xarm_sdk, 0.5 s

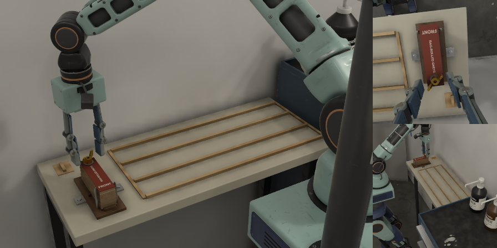R 499 320 94, 0 -1 -100, -16 99 -1, 48. Base. Camera -452 579 738, 76 -41 -51, -48 -88 -1
arm.set_servo_cartesian([499.2, 319.5, 94.5, -179.5, 0.1, -170.6])
arm.set_gripper_position(297)
base.move(0.0, 0.0, 0.0)

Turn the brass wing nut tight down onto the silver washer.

arm.set_servo_cartesian([499.2, 320.2, 93.5, -179.4, -0.1, -138.6])
base.move(-0.2, -0.2, 0.0)
